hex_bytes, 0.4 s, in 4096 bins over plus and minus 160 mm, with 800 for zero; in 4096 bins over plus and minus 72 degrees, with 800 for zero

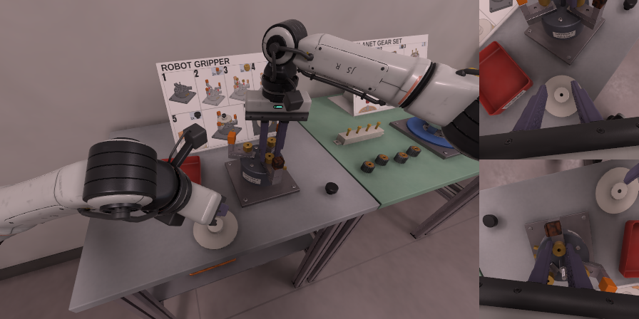R 77 348 387, 0 100 0, -100 0 3, 24. L -60 375 256, 22 86 45, 90 0 -44, 47. Head -1 43. Camera 475, 0 68 73, 100 0 0

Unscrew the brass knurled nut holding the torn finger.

7FF80080080080A5D5FF4800800800800800800A29800800
